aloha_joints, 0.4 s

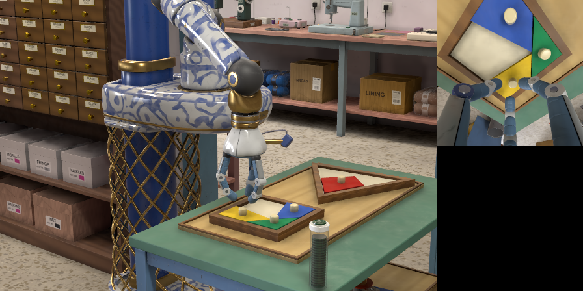R joints -112 -67 -133 78 -54 57 65, 475 -373 75, 0 -1 -100, 25 -97 1, 31, tips 0 -23 146, 21 12 146, -20 11 146. Torso joints 524. Base. Camera 1363 -1556 578, -61 75 -26, 78 63 -1
[-1.947, -1.172, -2.329, 1.367, -0.939, 0.996, 1.140, 0.22, 0.000, -0.023, 0.146, 0.021, 0.012, 0.146, -0.020, 0.011, 0.146, 0.524, 0.000, 0.000, 0.000]

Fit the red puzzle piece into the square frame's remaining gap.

[-1.987, -1.118, -2.260, 1.573, -1.020, 0.962, 1.275, 0.23, 0.000, -0.024, 0.147, 0.022, 0.012, 0.146, -0.020, 0.012, 0.146, 0.525, 0.000, 0.000, 0.000]
